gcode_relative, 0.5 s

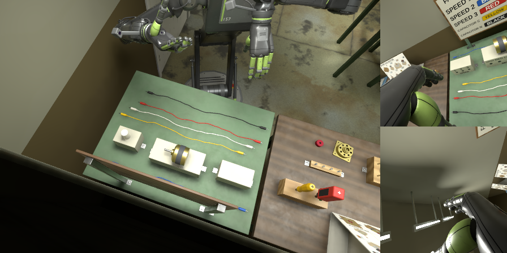R 419 -299 606, 8 47 88, 93 29 -24, 96, tips 15 -12 123, 21 106 124, 4 106 125, -13 107 122, -28 104 102. L 425 -40 413, 0 0 -100, -100 0 0, 96, tips 15 12 123, 21 -106 124, 4 -106 125, -13 -107 122, -28 -104 102. Base. Camera 903 -308 1057, -36 6 -93, 9 100 2

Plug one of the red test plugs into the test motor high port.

T1 G91 G1 X64.1 Y-87.2 Z-60.3 A65.9 B2.0 C23.7 S96.0
